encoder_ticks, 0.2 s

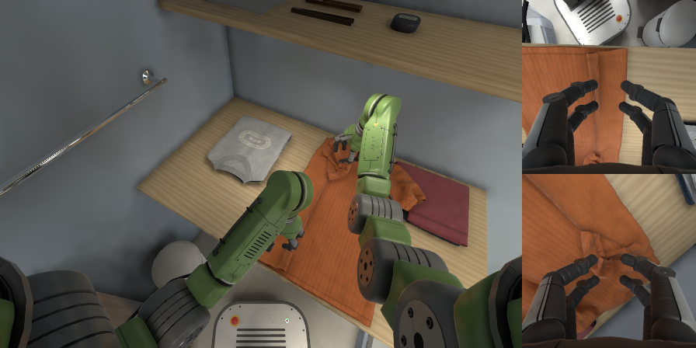R joints 15 37 10 65 142 129 105, 655 -316 115, 19 9 -98, 94 28 21, 33, tips 18 -24 147, 18 25 147, -18 24 147, -18 -24 147. L joints -46 -33 85 64 116 153 41, 330 -57 131, 0 0 -100, 51 86 0, 32, tips 18 24 147, 18 -24 146, -18 -24 146, -18 24 146. Torso joints 699. Base. Head 0 54. Camera 106 -1 755, 58 0 -81, 0 -100 0
2218,2465,2165,2789,3661,3511,3238,33,18,-24,147,18,25,147,-18,24,147,-18,-24,147,1530,1670,3010,2771,3365,3789,2512,32,18,24,147,18,-24,146,-18,-24,146,-18,24,146,699,0,0,2048,2047,2667

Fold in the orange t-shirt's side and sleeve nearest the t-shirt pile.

2226,2466,2150,2799,3697,3489,3346,32,19,-24,147,18,25,147,-18,24,147,-18,-24,147,1530,1670,3011,2771,3365,3789,2512,32,18,24,147,18,-24,146,-18,-24,146,-18,24,146,699,0,0,2048,2047,2667
